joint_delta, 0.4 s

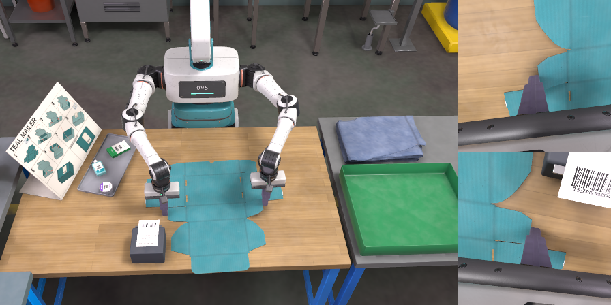R joints 95 11 -94 38 -85 92 -154, 633 -161 12, 0 -1 -100, 3 -100 1, 0. L joints 103 23 -105 50 -75 90 -153, 616 242 40, 0 1 -100, 5 -100 -1, 0. Torso joints 211. Base. Camera 1662 7 1491, -67 5 -74, 5 100 2

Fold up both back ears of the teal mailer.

R499497503496504498496500 L510482509488509514506501 B500500500
